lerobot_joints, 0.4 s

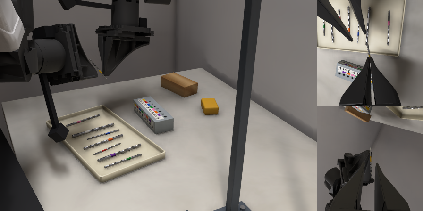R joints 63 24 140 -58 120 -11, 350 54 120, 83 50 -24, -56 77 -32, 17. L joints 22 45 70 70 71 32, 396 80 113, -21 -27 -94, -21 95 -23, 1. Camera 84 -642 417, 46 77 -44, 86 -52 0
{"right_j1.pos": 62.5, "right_j2.pos": 24.1, "right_j3.pos": 140.2, "right_j4.pos": -58.3, "right_j5.pos": 120.4, "right_j6.pos": -11.1, "right_grip.pos": 23, "left_j1.pos": 22.1, "left_j2.pos": 45.1, "left_j3.pos": 70.5, "left_j4.pos": 70.1, "left_j5.pos": 70.7, "left_j6.pos": 31.8, "left_grip.pos": 2}

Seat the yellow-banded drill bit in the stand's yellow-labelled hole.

{"right_j1.pos": 62.5, "right_j2.pos": 24.1, "right_j3.pos": 140.2, "right_j4.pos": -58.4, "right_j5.pos": 120.4, "right_j6.pos": -11.1, "right_grip.pos": 23, "left_j1.pos": 21.9, "left_j2.pos": 49.8, "left_j3.pos": 62.9, "left_j4.pos": 77.9, "left_j5.pos": 69.2, "left_j6.pos": 35.3, "left_grip.pos": 0}
